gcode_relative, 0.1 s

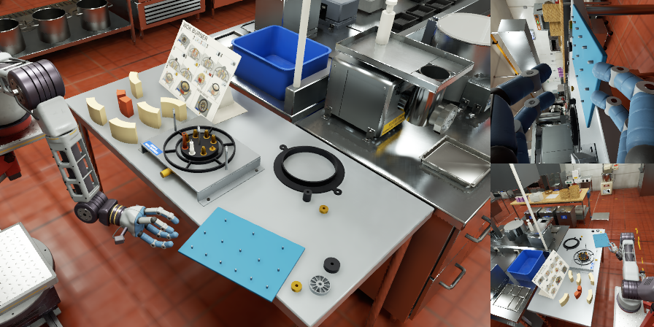R 448 -743 50, 53 -84 -11, -6 10 -99, 44, tips 18 -30 147, 18 30 146, -18 30 146, -18 -29 146. Base. Camera 39 -1474 1012, 52 55 -65, 74 -67 3

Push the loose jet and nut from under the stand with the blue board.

G91 G1 X3.4 Y-2.9 Z-8.9 A0.0 B0.0 C0.0 S35.2
M100 (middle) 0.0 -1.0 0.0
